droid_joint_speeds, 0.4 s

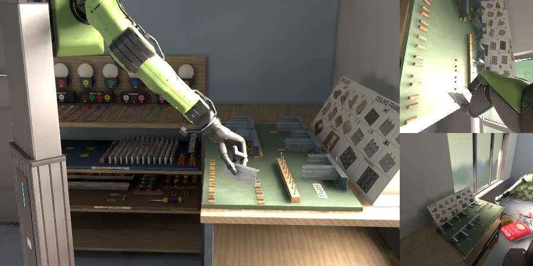R joints -43 69 104 -44 41, 305 -550 111, -11 -59 -80, 99 2 -15, 0, tips 14 38 124, 23 49 125, 6 50 125, -10 43 56. Torso joints 889. Base. Camera -503 -1464 579, 57 77 -28, 81 -59 0

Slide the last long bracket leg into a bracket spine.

[0.04, -0.02, 0.01, -0.06, 0.05, 1.00, 0.000, 0.000, 0.000, 0.000, 0.000, 0.000, 0.000, 0.000, 0.000, 0.000, 0.000, 0.000, 0.000, 0.000, 0.000, 0.000]
